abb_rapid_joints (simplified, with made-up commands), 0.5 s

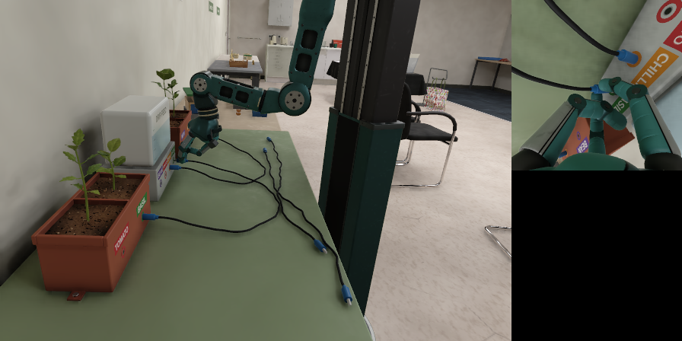R joints 26 0 102 0 -112 -2, 400 -154 44, 46 -20 -86, 79 -35 51, 22, tips 0 30 106, 11 6 152, -13 8 154. Torso joints 812. Base. Camera 569 896 434, -33 -87 -37, -94 34 5
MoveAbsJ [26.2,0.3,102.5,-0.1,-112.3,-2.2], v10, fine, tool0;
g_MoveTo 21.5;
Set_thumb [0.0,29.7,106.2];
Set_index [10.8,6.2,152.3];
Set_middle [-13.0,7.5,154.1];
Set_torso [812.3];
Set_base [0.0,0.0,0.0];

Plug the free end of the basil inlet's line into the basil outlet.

MoveAbsJ [25.8,3.1,98.8,-0.1,-111.6,-1.9], v30, fine, tool0;
g_MoveTo 6.6;
Set_thumb [0.0,29.5,105.4];
Set_index [-0.6,-0.8,145.6];
Set_middle [-1.4,0.7,148.4];
